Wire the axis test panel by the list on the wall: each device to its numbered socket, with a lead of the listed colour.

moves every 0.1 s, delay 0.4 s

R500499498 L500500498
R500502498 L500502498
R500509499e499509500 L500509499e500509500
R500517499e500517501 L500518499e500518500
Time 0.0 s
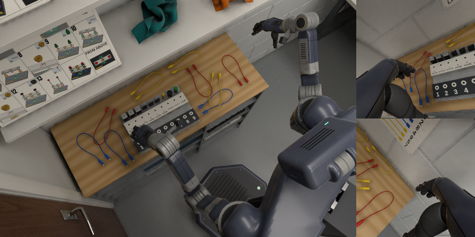C571 R599787445500600500423500564096t515488623i521606624m504606625r487607622l472604602e639781372 L469792329500600500577500437096t515512623i521394624m504394625r487393622l472396602e519797268

R500522499e500522500 L500523499e500522500
R500521499e499522500 L500522499e501521499
R501518498e500520501 L501519498e500520501
R500511498e501515502 L501511498e497515503
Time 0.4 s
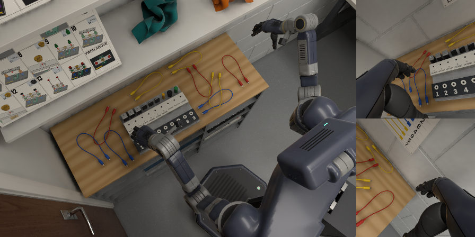C571 R599790445500600500423500564096t515488623i521606624m504606625r487607622l472604602e639782371 L469795328500600500577500437096t515512623i521394624m504394625r487393622l472396602e519798267

L500503498
hold
hold
hold
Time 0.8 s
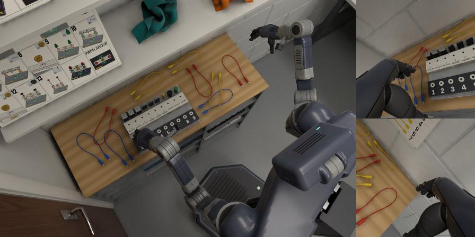C571 R599799445500600500423500564096t515488623i521606624m504606625r487607622l472604602e638792371 L469804329500600500577500437096t515512623i521394624m504394625r487393622l472396602e519808267

hold
Rm500499500
Ri498500500m500488501r500494501l500499500
R501499498i496500500m500457488r500467498l502482507
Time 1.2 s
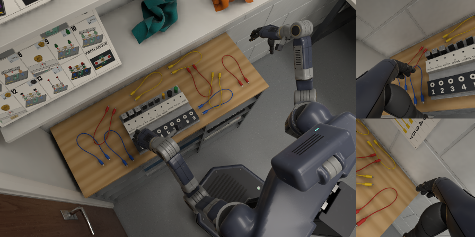C571 R599799445500600500423500564096t515488623i521606624m504606625r487607622l472604602e639793372 L469804328500600500577500437096t515512623i521394624m504394625r487393622l472396602e519809268

Ri495500500m502442464r502438474l505451500
Rm502456455r502445453l507437474
Ri498500500m502480465r503469452l505456455
Rl503484459
Rm500498493l500500480
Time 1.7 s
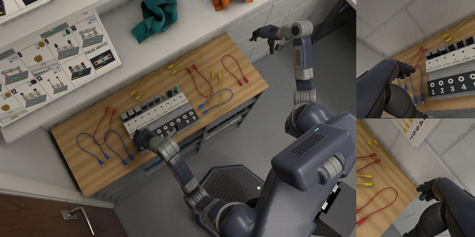C571 R599799445500600500423500564088t515488623i518605624m504576621r487585622l473594607e639793372 L469804328500600500577500437096t515512623i521394624m504394625r487393622l472396602e519809268

Rm500499495l501500496
Rm500500497r501500498l501500498
Li498500500m500512501r500507501l500501500
Rr500500498 Li496500500m500543488r500533498l502518507
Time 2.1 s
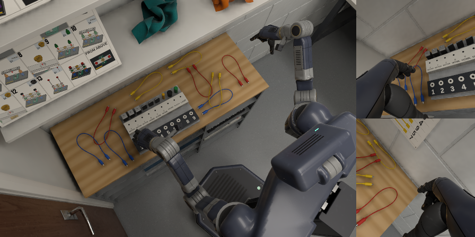C571 R599799445500600500423500564072t515488623i516605624m506544578r490540571l478539564e639793372 L469804328500600500577500437096t515512623i521394624m504394625r487393622l472396602e519809268

Rr500500498l500500499 Li495500500m501559464r502561474l505549500
Lm502544455r502555453l507563474
Li498500500m502520465r504531452l505544455
Rr500501499 Lr502508473l503515461
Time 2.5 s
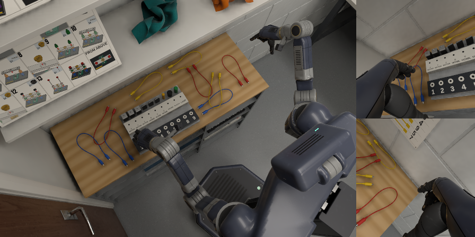C571 R599799445500600500423500564072t515488623i516605624m506543575r490539569l479539561e639793372 L469804328500600500577500437096t515512623i520394624m504401626r487398622l472397603e519809268

Lm500502493r500501492l501501482
Lm500500495r500500494l501500493
Lm500500497l501500496 B501498497
Lr500500498l501500498 B503491489
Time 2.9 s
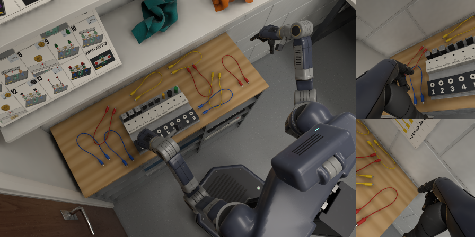C571 R599799445500600500423500564072t515488623i516605624m506544575r490539567l479539560e639793372 L469804328500600500577500437072t515512623i516396624m506455580r490460575l478462572e519809268

Lr500500499l500500499 B506481475
R502501502 B510471462
B513462450
B515454440
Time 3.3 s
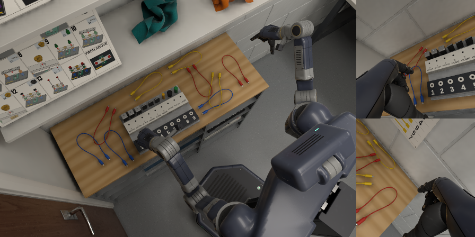C571 R601799445500600500423500564072t515488623i516605624m506544575r490540567l479539560e639793372 L470804330500600500577500436072t515512623i516395624m506456575r490460567l479461560e519809268

B515448432
B516444428
B517443426
B517444427
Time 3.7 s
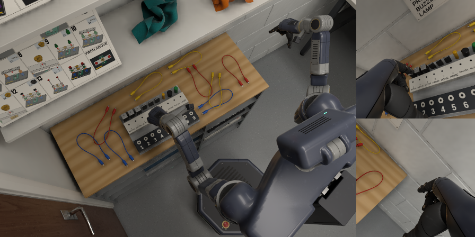C571 R627799456500600500432500573072t515488623i516605624m506544575r490540567l479539560e654793378 L483804358500600500568500427072t515512623i516394624m506456575r490460567l479461560e523809287

B515447431
B514452438
B513459447
B510468458
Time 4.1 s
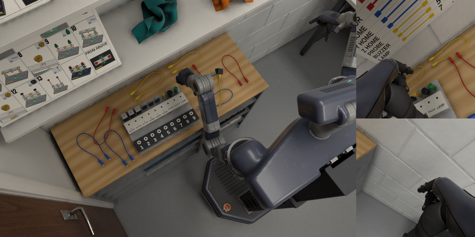C571 R678799467500600500450500586072t515488623i516605624m506544575r490540567l479539560e685793384 L516804402500600500551500414072t515512623i516394624m506456575r490460567l479461560e538809324

B507478470
B504488484
hold
hold
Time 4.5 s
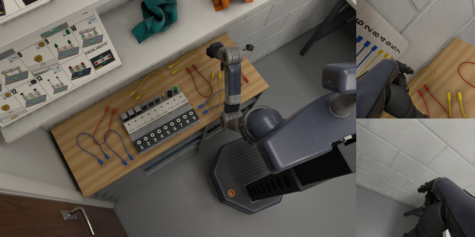C571 R720800467499600500466500594072t515488623i516605624m506544575r490540567l479539560e714793384 L549804433500600500534500406072t515512623i516394624m506456575r490460567l479461560e558809353

hold
hold
hold
hold
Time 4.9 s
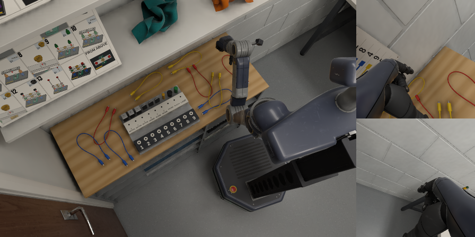C571 R729799466500600500470500595072t515488623i516605624m506544575r490540567l479539560e723793383 L557804438500600500531500405072t515512623i516394624m506456575r490460567l479461560e565809360

hold
hold
hold
hold
